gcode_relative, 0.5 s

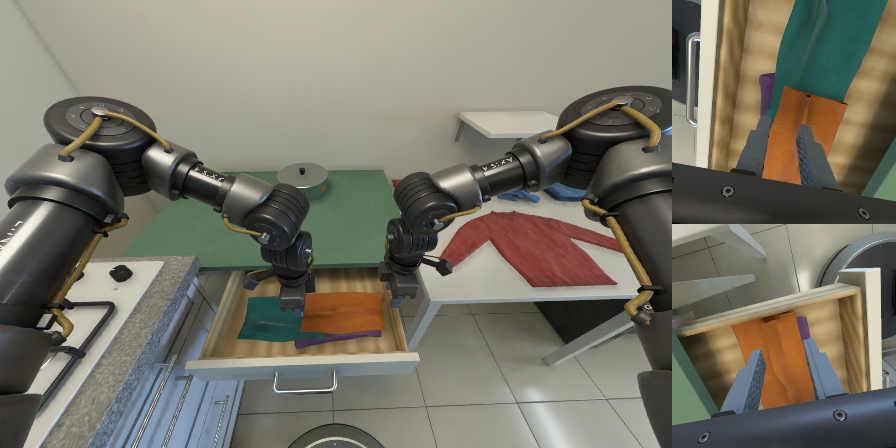R 436 -150 885, 0 0 -100, -100 1 0, 39. L 416 83 878, 0 1 -100, 100 2 0, 27. Base. Head -1 41. Camera 135 -1 1388, 75 -2 -66, -2 -100 0

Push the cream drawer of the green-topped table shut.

T1 G91 G1 X-7.8 Y-43.2 Z29.6 A0.0 B0.3 C-5.8 S70.2
T2 G91 G1 X-55.9 Y-4.8 Z-7.7 A-0.5 B-0.1 C0.0 S27.2
